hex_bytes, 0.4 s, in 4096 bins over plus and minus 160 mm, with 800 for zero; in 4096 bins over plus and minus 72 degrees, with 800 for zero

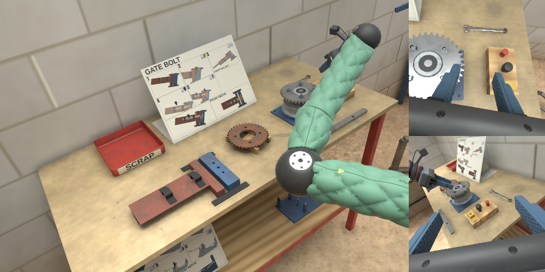R 715 476 1240, -96 27 -7, -5 8 100, 110. L 389 579 1076, -23 74 63, 93 -3 38, 49. Base. Camera 767, -7 62 78, 99 12 0

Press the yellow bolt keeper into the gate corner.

7FD8068008008008000006C0C38ACD89F7357658D3800800800
